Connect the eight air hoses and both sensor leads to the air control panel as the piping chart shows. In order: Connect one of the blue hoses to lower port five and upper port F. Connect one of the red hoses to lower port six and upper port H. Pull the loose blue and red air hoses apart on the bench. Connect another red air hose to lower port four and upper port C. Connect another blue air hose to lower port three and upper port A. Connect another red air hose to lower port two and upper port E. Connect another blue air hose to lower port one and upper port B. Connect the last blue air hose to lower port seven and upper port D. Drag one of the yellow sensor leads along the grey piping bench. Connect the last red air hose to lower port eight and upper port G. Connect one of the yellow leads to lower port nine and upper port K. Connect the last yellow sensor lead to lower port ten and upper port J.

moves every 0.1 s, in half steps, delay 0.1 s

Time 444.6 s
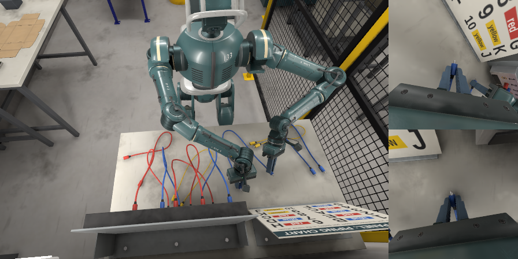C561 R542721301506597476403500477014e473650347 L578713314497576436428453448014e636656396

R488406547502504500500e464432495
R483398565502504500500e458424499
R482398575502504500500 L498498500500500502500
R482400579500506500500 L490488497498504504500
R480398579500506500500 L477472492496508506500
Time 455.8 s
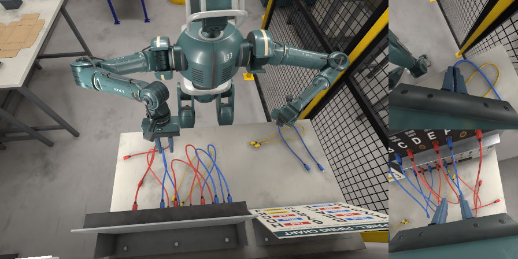C561 R468655315502594465400500493028e402618371 L604717387526587542585500448005e642651413

L476406470490500497500
L475398464488500497500e490468471
R500500500 L475396462488500497500e489458465
L475396460488500497500e485434465
L475398460488498497500e478416468
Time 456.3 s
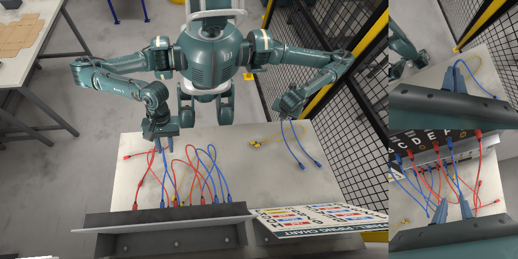C561 R468655315502594465400500493028e402617371 L598692378528590534585493448005e641644407

L475396460486498497500e474408476
L473396462486500497500e469412480
L475396462486500495500e465412485
L475398460488500495500e463412491
L475398460488500497500e456412497
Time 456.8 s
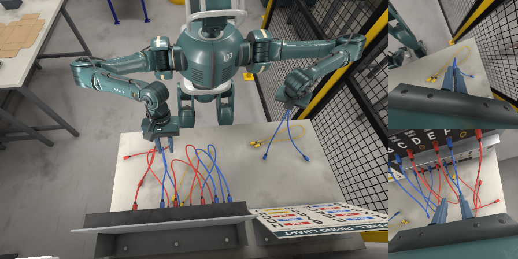C561 R468655315502594465400500493028e402617371 L591664368530593523585485450005e634621401

L473402462488500497500e454418500
L477412466488500497500e456428505
L480426470488500497500e459440507
L486444477e467456508
L489460483494500500500e475468506
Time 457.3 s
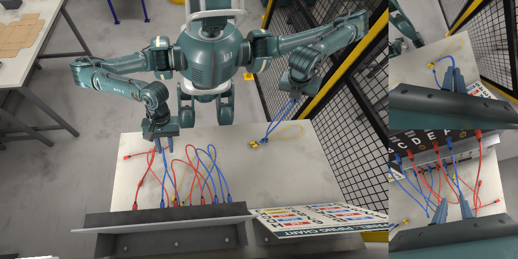C561 R468655315502594465400500493028e402617371 L585641359532594513585478452005e622601401

L495478492e486484505
L498492498
hold
hold
hold
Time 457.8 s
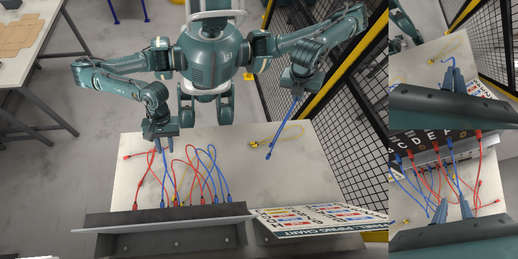C561 R468655315502594465400500493028e402617371 L584637357532594512585477452005e619597402

hold
hold
hold
hold
hold
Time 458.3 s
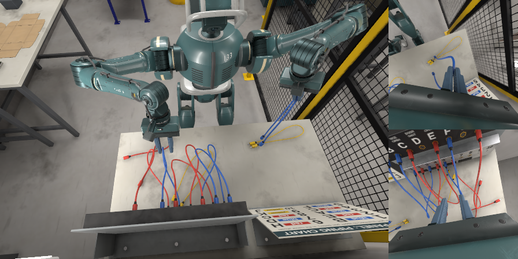C561 R468655315502594465400500493028e402617371 L584637357532594512585477452005e619597402

hold
hold
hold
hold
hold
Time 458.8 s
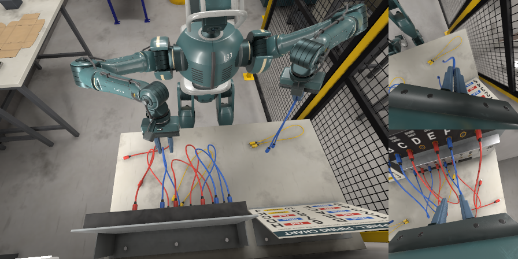C561 R468655315502594465400500493028e402617371 L584638357532594512585477452005e619597402

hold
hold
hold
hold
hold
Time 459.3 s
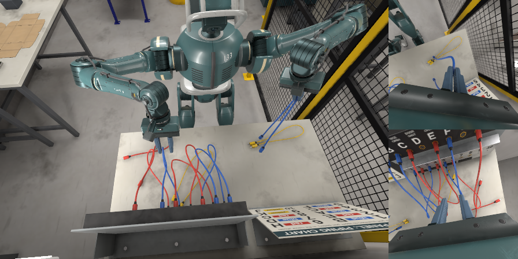C561 R468655315502594465400500493028e402617371 L584638357532594512585477452005e619597402

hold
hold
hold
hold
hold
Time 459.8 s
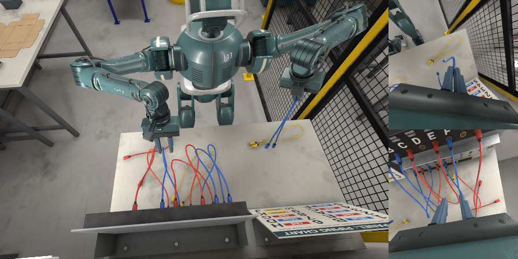C561 R468655315502594465400500493028e402617371 L584638357532594512585477452005e619597402

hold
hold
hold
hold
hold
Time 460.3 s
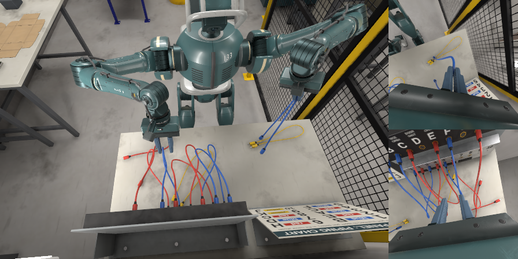C561 R468655315502594465400500493028e402617371 L584638357532594512585477452005e619597402

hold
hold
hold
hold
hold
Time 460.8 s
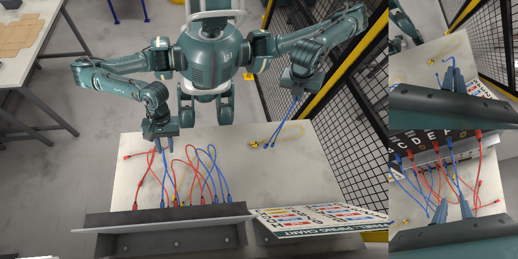C561 R468655315502594465400500493028e402617371 L584638357532594512585477452005e619597402

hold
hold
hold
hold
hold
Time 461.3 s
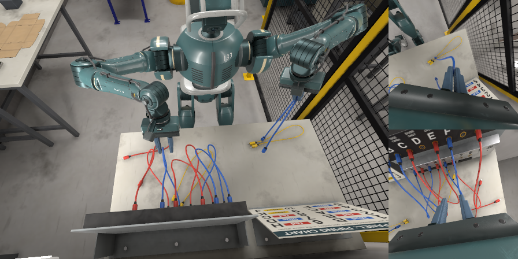C561 R468655315502594465400500493028e402617371 L584638357532594512585477452005e619597402

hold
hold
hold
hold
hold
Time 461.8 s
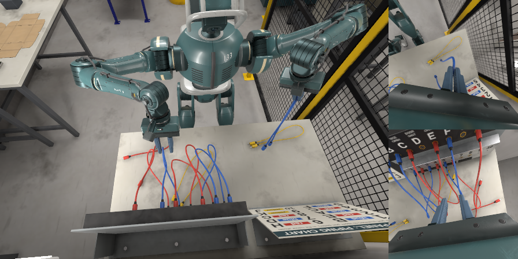C561 R468655315502594465400500493028e402617371 L584638357532594512585477452005e619597402

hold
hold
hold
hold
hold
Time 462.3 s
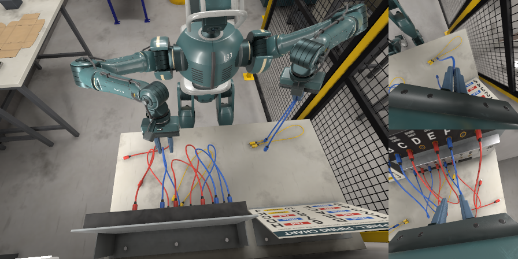C561 R468655315502594465400500493028e402617371 L584638357532594512585477452005e619597402

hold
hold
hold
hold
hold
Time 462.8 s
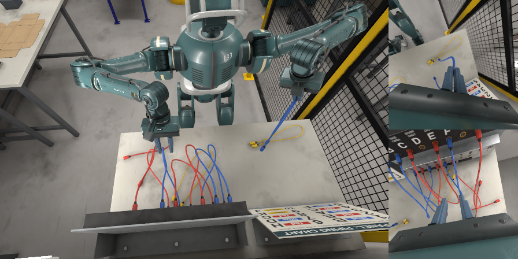C561 R468655315502594465400500493028e402617371 L584638357532594512585477452005e619597402

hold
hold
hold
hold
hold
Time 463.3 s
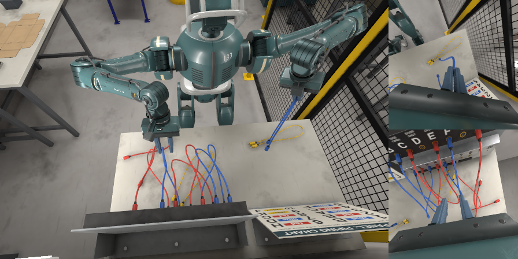C561 R468655315502594465400500493028e402617371 L584638357532594512585477452005e619597402

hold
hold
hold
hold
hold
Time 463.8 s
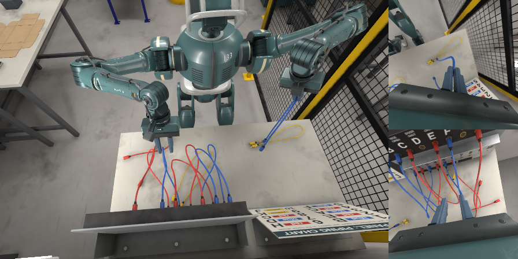C561 R468655315502594465400500493028e402617371 L584638357532594512585477452005e619597402

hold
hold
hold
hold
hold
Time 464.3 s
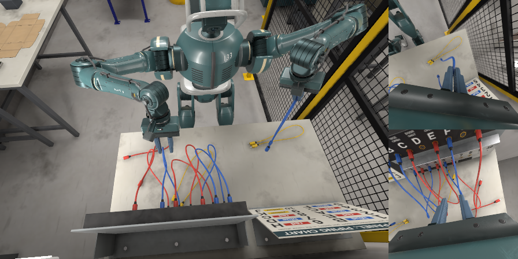C561 R468655315502594465400500493028e402617371 L584638357532594512585477452005e619597402

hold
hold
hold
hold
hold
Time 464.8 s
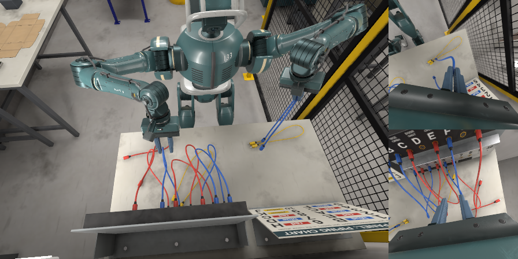C561 R468655315502594465400500493028e402617371 L584638357532594512585477452005e619597402

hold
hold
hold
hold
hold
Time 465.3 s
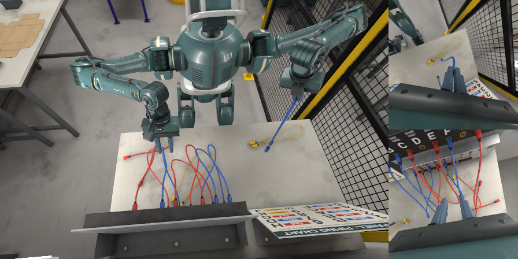C561 R468655315502594465400500493028e402617371 L584638357532594512585477452005e619597402

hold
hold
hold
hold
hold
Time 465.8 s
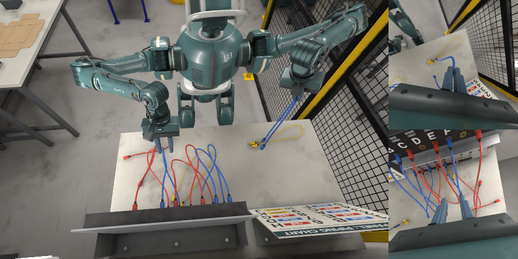C561 R468655315502594465400500493028e402617371 L584638357532594512585477452005e619597402

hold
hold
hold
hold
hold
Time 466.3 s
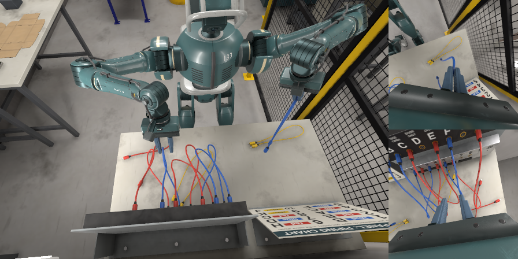C561 R468655315502594465400500493028e402617371 L584638357532594512585477452005e619597402

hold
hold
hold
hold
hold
